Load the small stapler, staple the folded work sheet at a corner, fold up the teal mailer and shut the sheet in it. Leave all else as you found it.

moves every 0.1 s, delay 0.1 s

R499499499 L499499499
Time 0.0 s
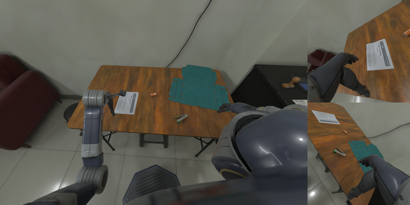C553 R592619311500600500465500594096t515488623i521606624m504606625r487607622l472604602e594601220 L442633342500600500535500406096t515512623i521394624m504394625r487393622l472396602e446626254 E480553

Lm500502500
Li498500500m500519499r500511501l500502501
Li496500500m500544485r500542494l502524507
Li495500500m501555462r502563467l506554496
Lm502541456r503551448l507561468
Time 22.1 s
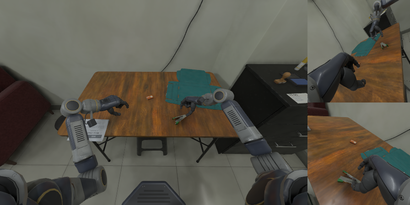C548 R551637355470594484455500589030t515515624i516577625m507544574r490541566l479539559e604608269 L461621343535590525429543444027t515483624i515424626m506457574r490460566l478461559e444631261 E500548

Rt500506499i500494499r500500499l501500500 L515481480506491487500
Rt500497500i500505500m500500501r500500501l500500501 L515480480506491487500
L515481480507491487500
L516481481507491487500
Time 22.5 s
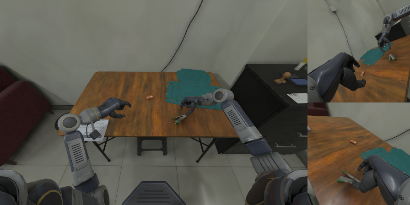C548 R551637355470594484455500589022t515521624i516572625m506544574r490540566l479539559e604608269 L469612335547579540448561440027t515483624i515424626m506457574r490460566l478461559e450634245 E500548

L516481481507491487500
L515482481507491487500
L515483481506491488500
R500500499500499500500 L513485484505493490500
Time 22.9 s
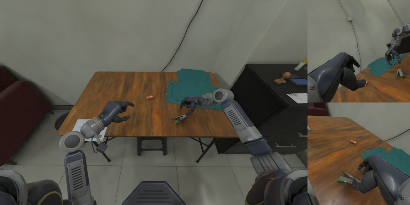C548 R551637355470594484455500589027t515518624i516576625m506544574r490540566l478539560e604608270 L476603328554564555470576442027t515483624i515424626m506457574r490460566l478461559e455632224 E500548

L509488488505494492500
L505493493503497495500
hold
hold
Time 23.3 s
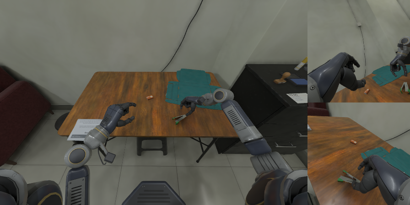C548 R551638355470594484454500589027t515518624i516576625m506544574r490540566l478539560e604608270 L480597323556553563485582445027t515483624i515424626m506457574r490460566l478461559e456627210 E500548

hold
hold
hold
R499515499
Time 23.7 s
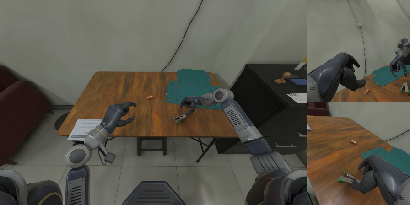C548 R551638355470594484454500589027t515518624i516576625m506544574r490540566l478539560e604608270 L480597323556553563484582445027t515483624i515424626m506457574r490460566l478461559e456627210 E500548

R499530500500501500500e494509494
R499532500e494509494
R500527499e493508495
R500522499e494507496
